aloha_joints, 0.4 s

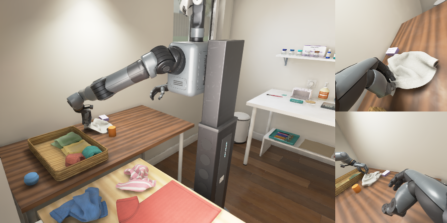R joints 9 66 -30 113 103 -33 12, 496 -160 916, -21 75 -63, 96 27 0, 50, tips 17 14 124, 27 80 125, 6 81 125, -16 81 121. L joints 41 51 -51 65 95 -43 -44, 651 316 805, 0 -1 -100, -70 71 -1, 0, tips 17 -41 121, 25 -58 124, 6 -57 123, -13 -54 121. Torso joints 713. Base. Camera -560 910 1378, 61 -70 -36, -75 -66 2
[0.712, 0.897, -0.888, 1.129, 1.662, -0.748, -0.764, 0.00, 0.017, -0.041, 0.121, 0.025, -0.058, 0.124, 0.006, -0.057, 0.123, -0.013, -0.054, 0.121, 0.153, 1.149, -0.520, 1.975, 1.799, -0.568, 0.207, 0.52, 0.017, 0.014, 0.124, 0.027, 0.080, 0.125, 0.006, 0.081, 0.125, -0.016, 0.081, 0.121, 0.713, 0.000, 0.000, 0.000]

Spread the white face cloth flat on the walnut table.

[0.738, 0.969, -0.891, 1.269, 1.612, -0.786, -0.626, 0.00, 0.018, -0.048, 0.119, 0.024, -0.052, 0.122, 0.006, -0.057, 0.122, -0.013, -0.054, 0.121, 0.153, 1.149, -0.521, 1.976, 1.798, -0.567, 0.209, 0.52, 0.017, 0.014, 0.124, 0.027, 0.081, 0.125, 0.006, 0.081, 0.124, -0.016, 0.081, 0.121, 0.713, 0.000, 0.000, 0.000]
